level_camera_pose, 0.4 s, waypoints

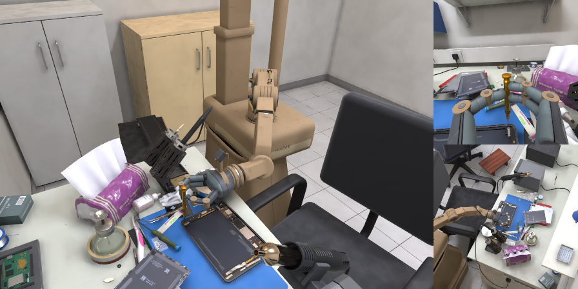R -77 487 516, -85 -1 -53, -53 0 85, 2, tips 0 -7 107, 10 10 110, -10 9 111. Camera 1337, 0 55 83, 100 0 0
R481622379415499447447500585002t500500500i500500500m500500500

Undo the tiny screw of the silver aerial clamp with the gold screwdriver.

R481622379410499456456500590000t500515484i500488494m500487494
